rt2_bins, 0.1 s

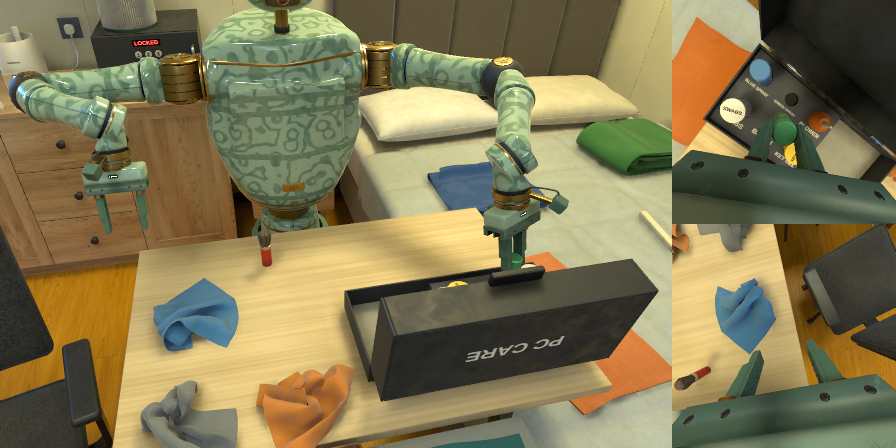R 402 -369 195, 27 0 -96, 1 -100 0, 60. L 633 365 164, 24 11 -96, 44 -90 1, 29. Base. Camera 1304 -125 811, -79 16 -59, 20 98 0

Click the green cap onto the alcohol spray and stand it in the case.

0 128 128 128 128 128 128 117 137 129 126 128 129 129 252 128 128 128
